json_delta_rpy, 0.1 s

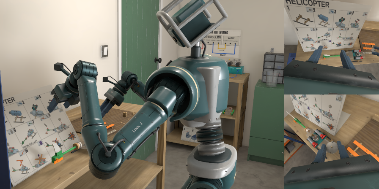R 459 -5 999, 44 51 -73, 76 -65 1, 36. L 437 311 1114, 69 -19 -70, -26 -97 1, 58. Base. Camera -267 1161 1423, 39 -89 -24, -91 -41 2

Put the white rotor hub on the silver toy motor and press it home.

{"right": {"position": {"x": -1.1, "y": 21.4, "z": 4.9}, "rotation": {"roll": 0.4, "pitch": -0.3, "yaw": 1.8}, "grip": 0.00}, "left": {"grip": 0.54}}
